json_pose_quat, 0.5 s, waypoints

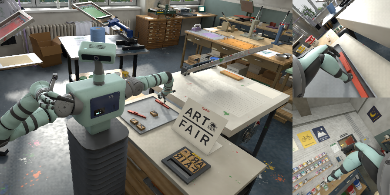R 394 -345 678, 88 48 3, 44 -82 35, 81, tips 13 -10 103, 18 89 104, 3 90 105. L -215 757 42, 0 17 -99, 100 -3 0, 41, tips 13 0 102, 13 -71 95, 5 -36 63. Base. Camera 1043 -560 1083, -65 58 -49, 63 77 9
{"right": {"position": [0.394, -0.345, 0.678], "rotation": [0.051, -0.633, -0.293, -0.715], "gripper": 0.081, "thumb": [0.013, -0.010, 0.103], "index": [0.018, 0.089, 0.104], "middle": [0.003, 0.090, 0.105]}, "left": {"position": [-0.215, 0.757, 0.042], "rotation": [0.060, -0.714, -0.695, -0.061], "gripper": 0.041, "thumb": [0.013, 0.000, 0.102], "index": [0.013, -0.071, 0.095], "middle": [0.005, -0.036, 0.063]}, "base": [0.000, 0.000, 0.000]}

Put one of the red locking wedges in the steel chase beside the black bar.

{"right": {"rotation": [0.051, -0.633, -0.292, -0.715]}, "left": {"position": [-0.216, 0.757, 0.039], "gripper": 0.031, "thumb": [0.013, -0.010, 0.093], "index": [0.013, -0.068, 0.091], "middle": [0.005, -0.036, 0.062]}}
